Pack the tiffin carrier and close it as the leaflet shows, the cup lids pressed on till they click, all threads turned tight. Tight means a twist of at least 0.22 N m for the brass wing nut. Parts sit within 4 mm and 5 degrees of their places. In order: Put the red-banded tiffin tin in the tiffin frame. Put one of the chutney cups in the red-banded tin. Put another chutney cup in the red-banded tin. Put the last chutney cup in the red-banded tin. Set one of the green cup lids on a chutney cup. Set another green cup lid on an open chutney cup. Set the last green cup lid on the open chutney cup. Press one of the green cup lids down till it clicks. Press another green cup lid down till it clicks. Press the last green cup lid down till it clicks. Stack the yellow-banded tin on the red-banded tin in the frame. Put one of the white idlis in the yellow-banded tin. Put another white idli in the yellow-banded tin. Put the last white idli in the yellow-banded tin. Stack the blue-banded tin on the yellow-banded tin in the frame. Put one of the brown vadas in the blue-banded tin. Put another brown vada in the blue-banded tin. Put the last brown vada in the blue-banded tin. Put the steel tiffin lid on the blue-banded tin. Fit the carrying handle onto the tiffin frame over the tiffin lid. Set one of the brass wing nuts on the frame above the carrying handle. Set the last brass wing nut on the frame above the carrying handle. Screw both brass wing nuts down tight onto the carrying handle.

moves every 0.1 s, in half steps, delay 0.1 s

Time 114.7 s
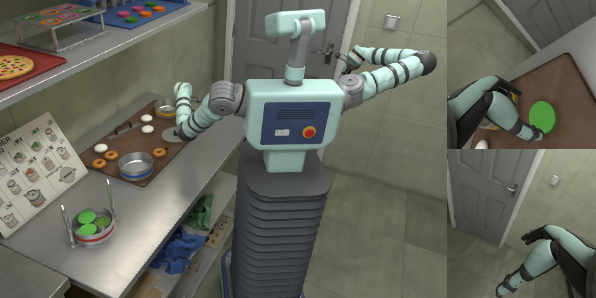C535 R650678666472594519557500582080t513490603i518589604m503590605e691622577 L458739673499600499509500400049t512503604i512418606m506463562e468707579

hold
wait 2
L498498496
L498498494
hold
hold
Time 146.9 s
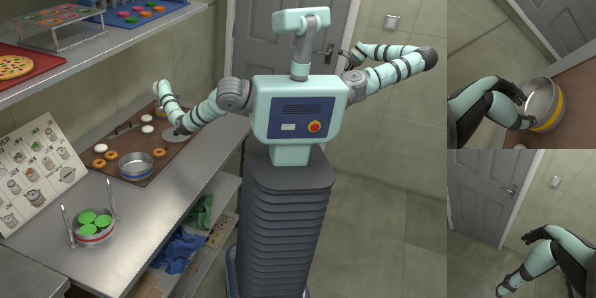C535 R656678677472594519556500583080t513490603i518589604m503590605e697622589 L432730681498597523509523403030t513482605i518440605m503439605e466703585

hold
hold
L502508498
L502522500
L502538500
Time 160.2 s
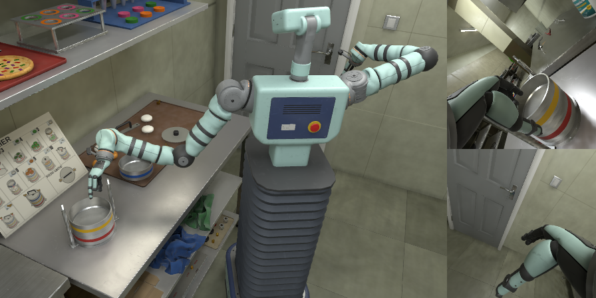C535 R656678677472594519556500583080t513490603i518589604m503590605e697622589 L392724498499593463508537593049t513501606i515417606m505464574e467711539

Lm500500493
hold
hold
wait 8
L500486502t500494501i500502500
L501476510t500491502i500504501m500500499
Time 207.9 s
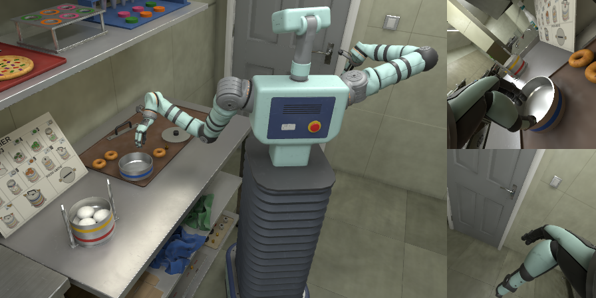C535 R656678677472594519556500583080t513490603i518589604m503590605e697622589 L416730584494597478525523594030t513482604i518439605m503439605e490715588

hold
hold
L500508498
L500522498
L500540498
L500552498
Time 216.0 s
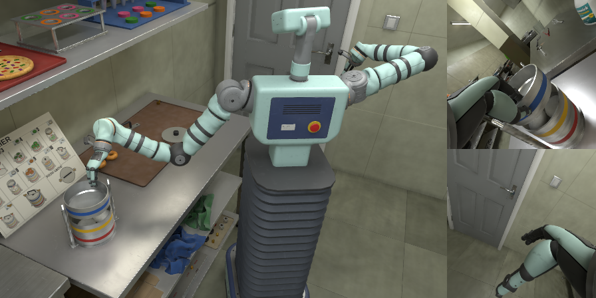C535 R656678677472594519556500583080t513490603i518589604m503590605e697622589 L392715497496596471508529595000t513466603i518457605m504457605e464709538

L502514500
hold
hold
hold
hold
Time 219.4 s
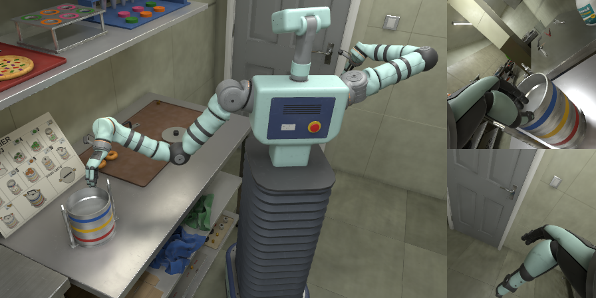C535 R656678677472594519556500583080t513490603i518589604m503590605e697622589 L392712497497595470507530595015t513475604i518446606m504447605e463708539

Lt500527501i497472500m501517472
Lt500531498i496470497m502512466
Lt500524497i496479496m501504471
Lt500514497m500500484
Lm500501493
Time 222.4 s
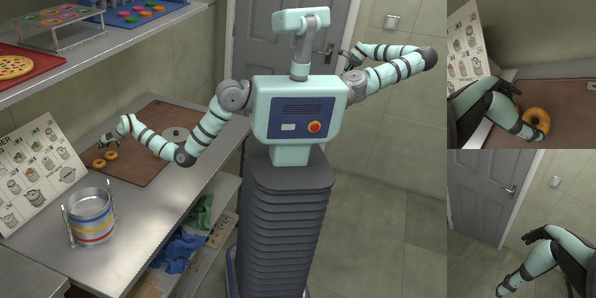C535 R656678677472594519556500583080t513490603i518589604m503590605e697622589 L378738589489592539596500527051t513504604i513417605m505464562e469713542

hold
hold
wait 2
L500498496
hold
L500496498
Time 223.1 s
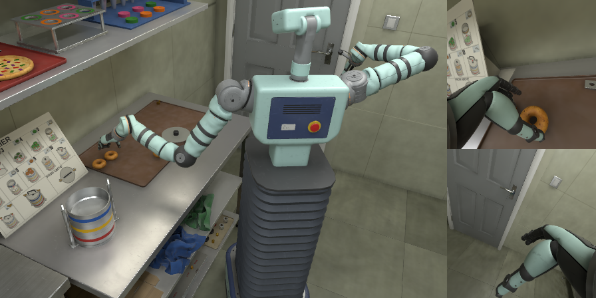C535 R656678677472594519556500583080t513490603i518589604m503590605e697622589 L378739589489591539597500526051t513504604i513417605m505464562e469713542

hold
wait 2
L500512498
L500526498
L502538498
L502542500
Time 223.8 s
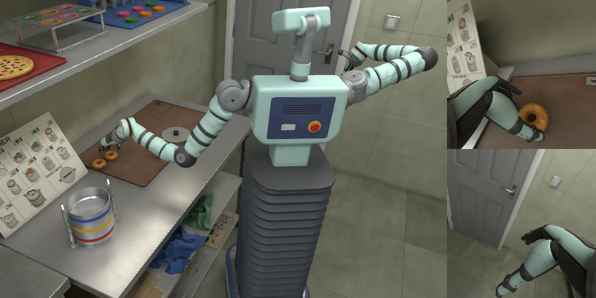C535 R656678677472594519556500583080t513490603i518589604m503590605e697622589 L378743589489591539597500526051t513504604i513417605m505464562e470713542

L500532500
L500518500
L502508498
hold
hold
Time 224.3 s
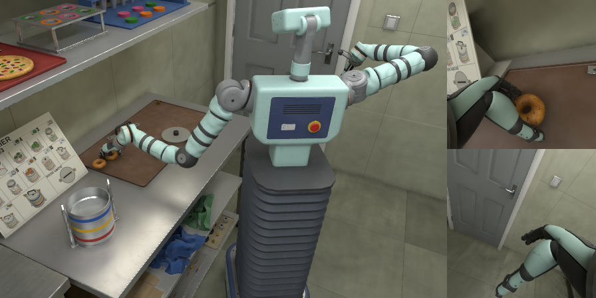C535 R656678677472594519556500583080t513490603i518589604m503590605e697622589 L378750589489591539597500526051t513504604i513417605m505464562e471714542

Lt500497500i500502500
Lt500495500i500504500
Lt500495500i500504500
Lt500495500i500504500
Lt500495500i500504500
Lt500495500i500504500
Lt500495500i500504500
Li500504500
Lt501500500i500504500
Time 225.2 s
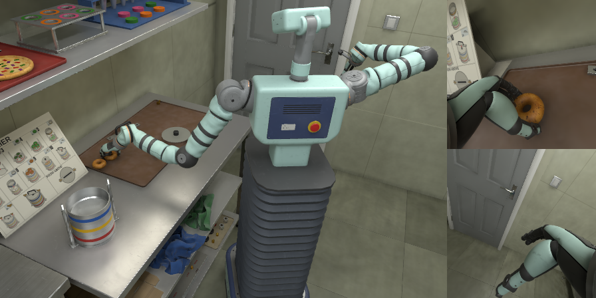C535 R656678677472594519556500583080t513490603i518589604m503590605e697622589 L378750589489591539597500526037t513494604i513425606m505464562e471714542

Lt500498500i500503500
Lt500493500i500506500m500500498
Lt500488500i500509500m500500497
hold
Lt501488499i501511499m500500497
Lt500489499
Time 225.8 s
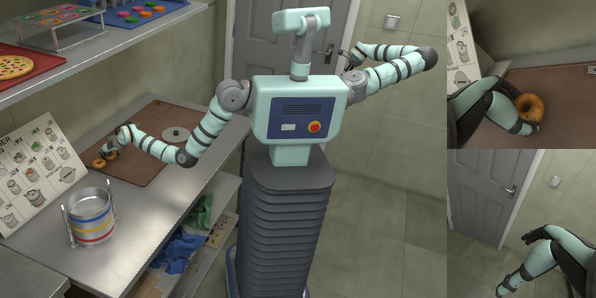C535 R656678677472594519556500583080t513490603i518589604m503590605e697622589 L378750589489591539597500526034t513492605i512427605m505464559e471714542

Li501511499m500500497
Li501511500
L500494500
L500486498m500500497
L500474498
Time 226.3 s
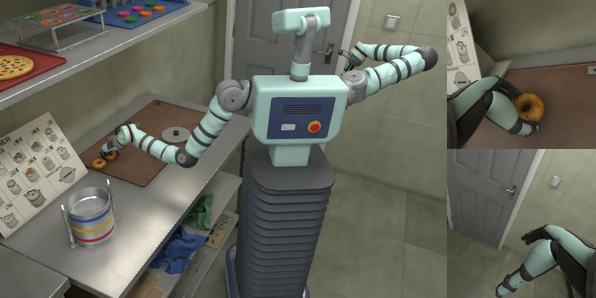C535 R656678677472594519556500583080t513490603i518589604m503590605e697622589 L378750589489591539597500526033t512492604i513428605m505464556e471714542

L502452496
L503432490500498500500
L504420472500494500500m500499499
L506420449500492500500
L508432427500492500500e503494460
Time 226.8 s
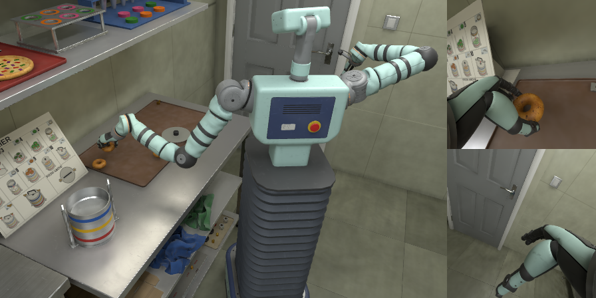C535 R656678677472594519556500583080t513490603i518589604m503590605e697622589 L379734585488591539596500529033t512492604i513428605m505463553e470713541

L509446411500490500500e508492449
L508456405500490500500
L508462403500492500500
L508466401500490500500
L506468401500488500500
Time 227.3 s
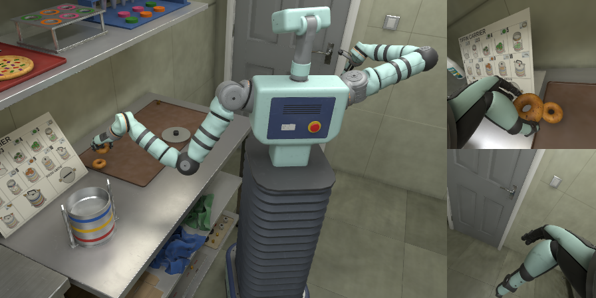C535 R656678677472594519556500583080t513490603i518589604m503590605e697622589 L381721560484591538593500537034t512492604i513428605m505463553e473711528

L506470403500486500500
L506470403500484500500
L506468401500480500500
L506470401498478498500
L504470403498476500500
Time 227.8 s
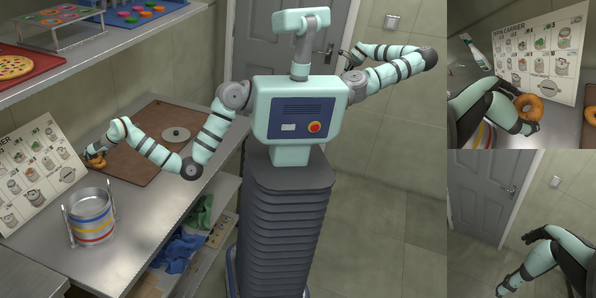C535 R656678677472594519556500583080t513490603i518589604m503590605e697622589 L383713532479591535586500551034t512492604i513428605m505463553e477707516

L504470403500474500500t502490499
L506472401500476500500
L504474401498478500500
L504482401498480500500
L506494405500482500500
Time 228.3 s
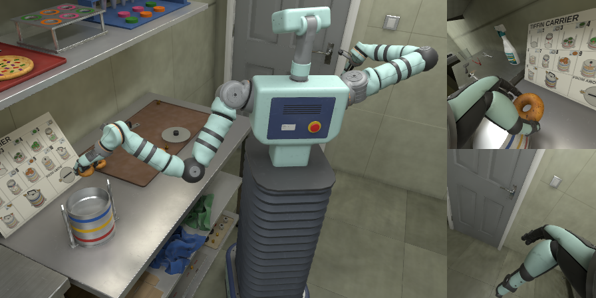C535 R656678676472594519556500583080t513490603i518589604m503590605e697622589 L384706504472591530572500569034t513492604i513428605m505463553e478702507

L507510417500486500500
L505524435498490500500
L505522457
L504514476
L501506490
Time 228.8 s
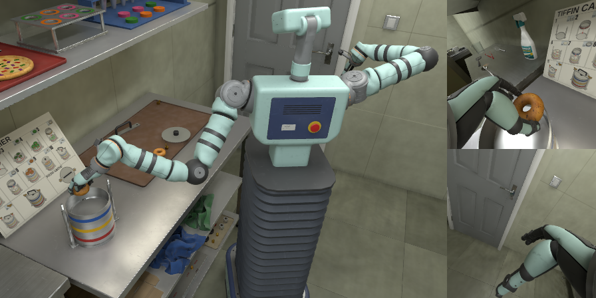C535 R656678676472594519556500583080t513490603i518589604m503590605e697622589 L385710485469591527565500576034t514492604i513428605m505463553e482699501

L500500500
hold
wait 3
L500496504
Lt499490500
L500498504
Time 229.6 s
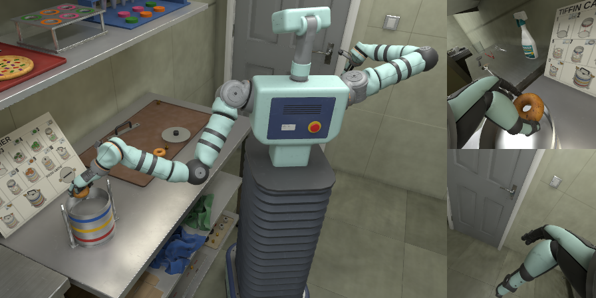C535 R656678676472594519556500583080t513490603i518589604m503590605e697622589 L385711485469591526565500576034t514492604i513428605m505463553e482699501

hold
hold
L500496500
L500502500
L500512500
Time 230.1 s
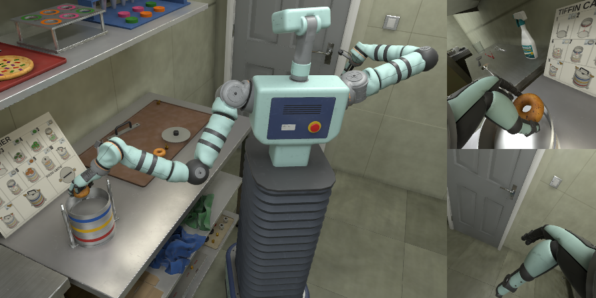C535 R656678676472594519556500583080t513490603i518589604m503590605e697622589 L385711485469591526565500576034t512492605i513428605m505463553e482700501

L500526500t501489499
L500542500
L500546500
L500540502
L500530502
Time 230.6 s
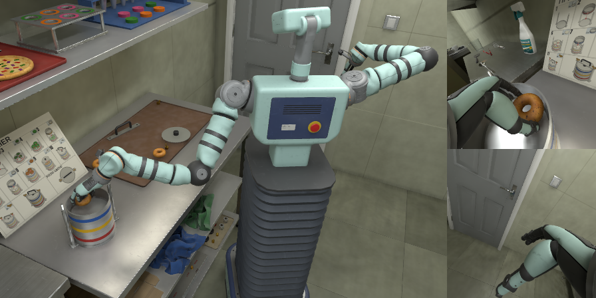C535 R656678676472594519556500583080t513490603i518589604m503590605e697622589 L385721485469591527565500576033t512492605i513428605m505463553e484702503

L500518500
L502508500t501495500i500505500
Lt500501500i500500501
Li500499500
Lt499502500i500499500
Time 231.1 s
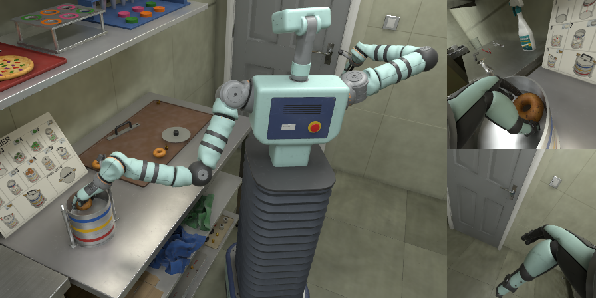C535 R656678676472594519556500583080t513490603i518589604m503590605e697622589 L385725485469591526565500576035t513493605i513427606m505463553e485704504

Lt500502500i500498500
Lt500503500i500498500
Lt500506500i500495500m500501503
Lt500505500i500497500m500500505
Lm500500505
Lm500500505
Lm500500505
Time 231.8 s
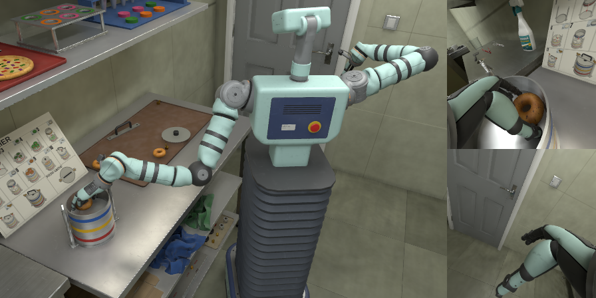C535 R656678676472594519556500583080t513490603i518589604m503590605e697622589 L385725485469591526565500576044t512499605i513422606m505463558e485704504

hold
hold
L500486500
L500472502
L498448502500504498500
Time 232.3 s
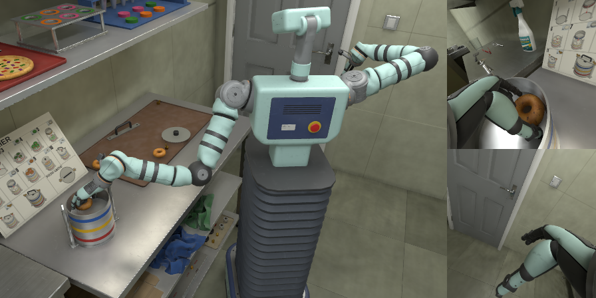C535 R656678676472594519556500583080t513490603i518589604m503590605e697622589 L385723485469591527565500576045t512500605i513422606m505463562e485703504

L498428506498508496500t500504500i499496500
L498426522496516496500
L497436538496524494500i500497500
L499462558497530492500
L498494578498536494500
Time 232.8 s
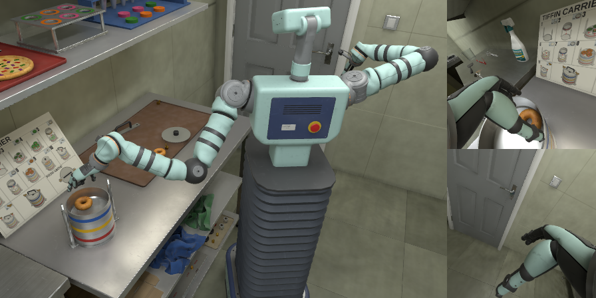C535 R656678676472594519556500583080t513490603i518589604m503590605e697622589 L385707491477593528576500565051t512504605i512417606m505463562e481697500

L497520591498546494500
L498538596498554494500e492516521
L492544597496558498500e488518527
L486546595494556502500e482516530
L482542598488552503500e476512532
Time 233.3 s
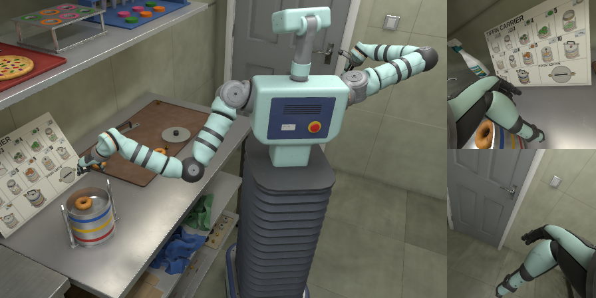C535 R656678676472594519556500583080t513490603i518589604m503590605e697622589 L384715517495595530597498523051t512504605i513417606m505463562e478699504

L480538600482546505500e471510536
L478532602474538506500e469510543
L480526604468532507500e464508547
L482524606466528507500
L483522608466524505500
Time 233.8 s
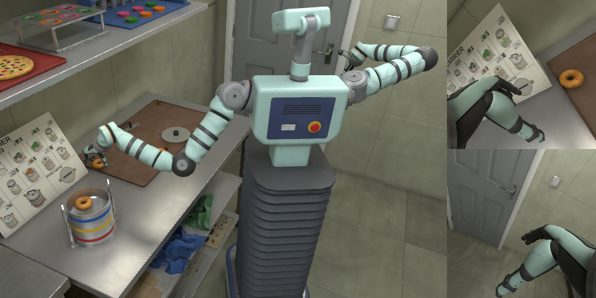C535 R656678676472594519556500583080t513490603i518589604m503590605e697622589 L378726544499600508599502484051t512504605i513417606m505463562e470702515

L480524606470522504500
L478530598474522506500
L477536582480522506500
L477536562486520505500
L481526540494514502500
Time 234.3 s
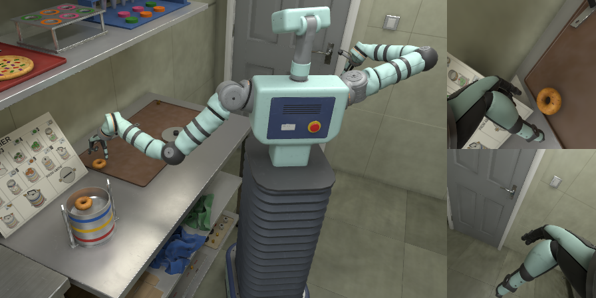C535 R656678677472594519556500583080t513490603i518589604m503590605e697622589 L372735570493598483593500463051t512504605i513417606m505463562e459701530

L490516523498506502500
L497506508500502502500
hold
hold
hold
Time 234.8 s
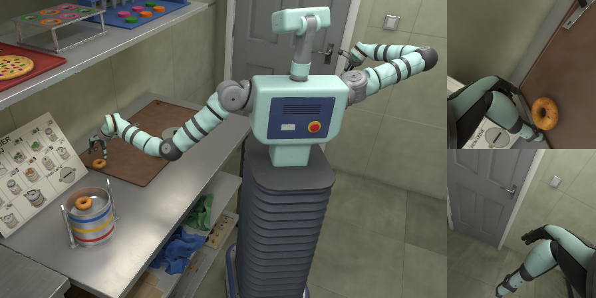C535 R656678677472594519556500583080t513490603i518589604m503590605e697622589 L369739574491598481591500458051t512504605i513417606m505463562e457701535

hold
hold
L502498498
hold
L502496498
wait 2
L500510500
L500526500
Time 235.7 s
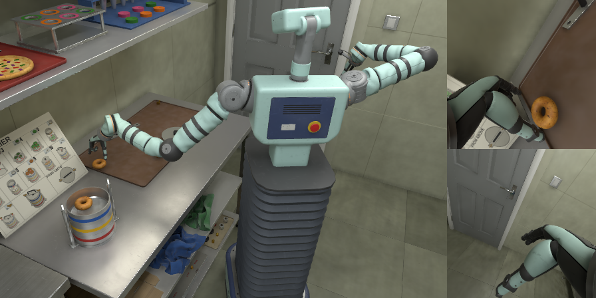C535 R656678677472594519556500583080t513490603i518589604m503590605e697622589 L369739574491598481591500458051t512504605i513417606m505463562e457701535

L502538500
L502542500
L500532498
L502518498
L502508500
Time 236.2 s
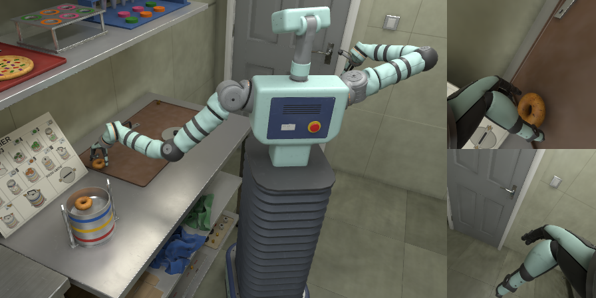C535 R656678677472594519556500583080t513490603i518589604m503590605e697622589 L369749574491598481591500458051t512504605i513417606m505463562e458702537

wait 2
Lt501498500
Lt501496500i500503500
Lt500496500
Lt500496500
Lt500496500i500502499
Lt500496500i500503500
Lt500496500
Lt500496500i500504500
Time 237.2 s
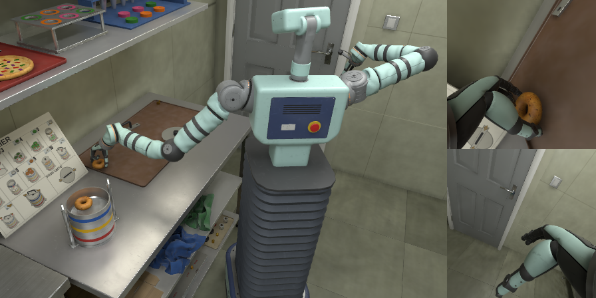C535 R656678677472594519556500583080t513490603i518589604m503590605e697622589 L369750574491598481591500458042t513497605i513422606m505463562e458703537

hold
Lt500497500
Lt500501500i500499500
Lt500498500i500503500
Lt500494500i500508500m500500498
Lt500490500i500512500m500500497
Lt500490500i500510500
Lt501488499i501510499m500500497
